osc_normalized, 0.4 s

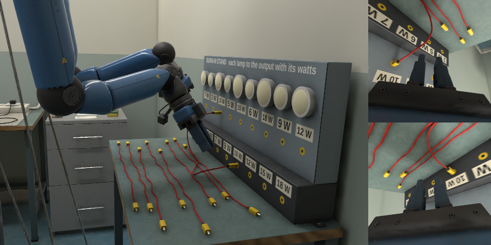R 501 -92 105, 46 -34 -82, 60 80 1, 21. L 522 190 170, 47 33 -82, -59 81 -1, 21. Base. Camera 186 -963 361, 27 94 -20, 96 -27 3

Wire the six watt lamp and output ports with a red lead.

[0.013, -0.182, -0.002, -0.002, 0.007, -0.454, 0.56, -0.020, 0.241, -0.185, 0.014, -0.008, 0.453, 0.56, 0.000, 0.000, 0.000]
